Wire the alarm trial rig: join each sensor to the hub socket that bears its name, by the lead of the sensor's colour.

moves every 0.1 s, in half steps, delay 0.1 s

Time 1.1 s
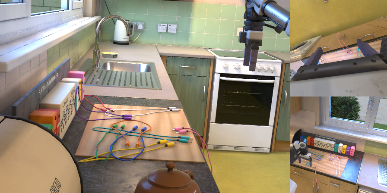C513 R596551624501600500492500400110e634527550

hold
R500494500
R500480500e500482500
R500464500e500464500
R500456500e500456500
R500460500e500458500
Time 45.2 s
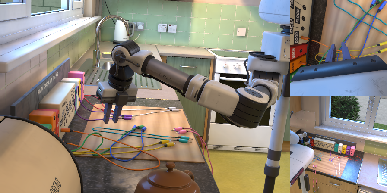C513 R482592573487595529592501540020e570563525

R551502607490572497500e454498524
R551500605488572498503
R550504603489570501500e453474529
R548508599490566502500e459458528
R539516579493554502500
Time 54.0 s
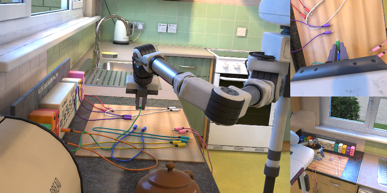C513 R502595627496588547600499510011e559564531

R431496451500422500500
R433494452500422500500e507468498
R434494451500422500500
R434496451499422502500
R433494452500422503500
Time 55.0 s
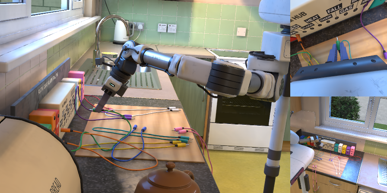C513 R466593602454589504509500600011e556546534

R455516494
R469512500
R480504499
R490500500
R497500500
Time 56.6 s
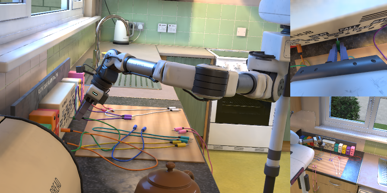C513 R451600600450587499499500600011e548550540

R484500500
R482500500
R480500499
R477500499
R474500500
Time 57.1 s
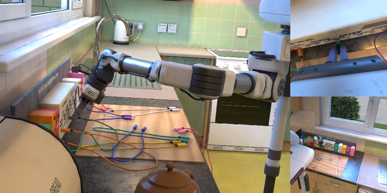C513 R448600600451587499499500600011e545550542

R476500498
R474500500
hold
R474500500
hold
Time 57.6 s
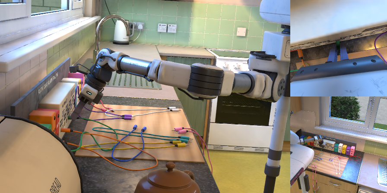C513 R447601600453588499499500600011e544550543

hold
R488500498
R500500500
R503500500
hold
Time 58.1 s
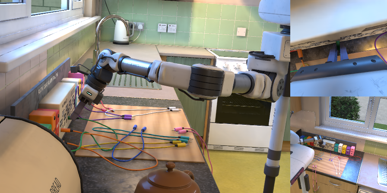C513 R447601600451587499499500600011e545550542

hold
R502498501500500500510
R503498500500500500509
hold
R503498500
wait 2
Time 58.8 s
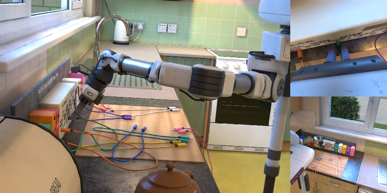C513 R447601600450587500499500600020e546550542

hold
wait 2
R504494501
R510486500
R526474500
R541464500500504500500
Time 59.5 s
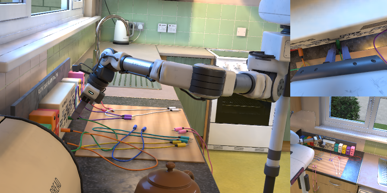C513 R448599600450587500499500600020e546549541

R556466505500520500500
R565478507498536499500
R566490508498554499500
R566498511500570497500
R565502512500576497500
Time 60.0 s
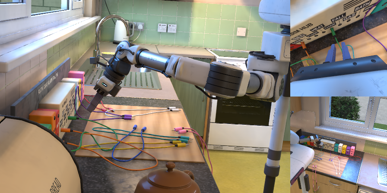C513 R463592601452587511524501597020e557548533

R565504512498578499500
R565504512498578499500e529546480
R565504512497578497503
R567504514497576497500
R568504512498576496500
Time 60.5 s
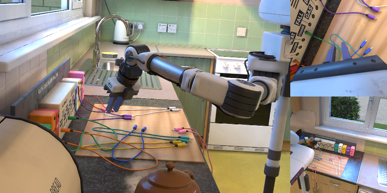C513 R481592604471588539582501558020e567558526

R565504512500576497500
R559508513498570499500
R545520514498554499500
R531528515498536499500
R517528514498518499500
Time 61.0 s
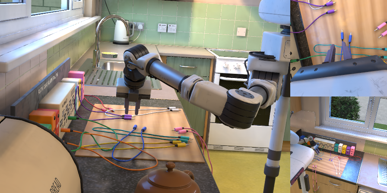C513 R497595608500588547600501498023e566565527

R507524511
R501514506
R499506502500500500500
hold
hold
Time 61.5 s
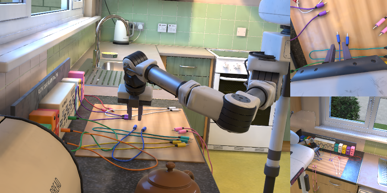C513 R499600610504589546599500489023e565568527

hold
R501506506
R501512511501502498500
R502520520
R502528525500504500500
R504530524500504500500
